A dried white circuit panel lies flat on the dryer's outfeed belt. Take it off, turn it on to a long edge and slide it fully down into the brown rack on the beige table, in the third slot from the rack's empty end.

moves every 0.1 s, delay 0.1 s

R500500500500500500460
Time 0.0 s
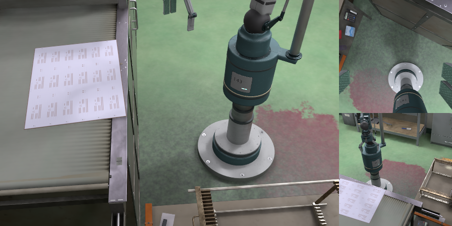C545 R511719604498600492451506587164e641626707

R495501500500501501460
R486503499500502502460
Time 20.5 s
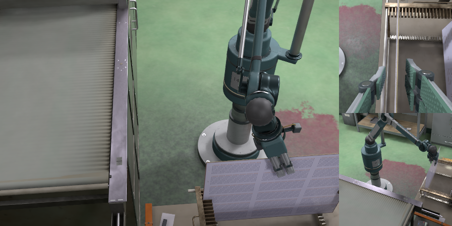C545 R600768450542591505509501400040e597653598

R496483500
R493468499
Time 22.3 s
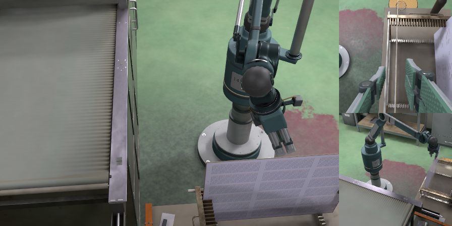C545 R594738449542591505509501400040e596650603

done
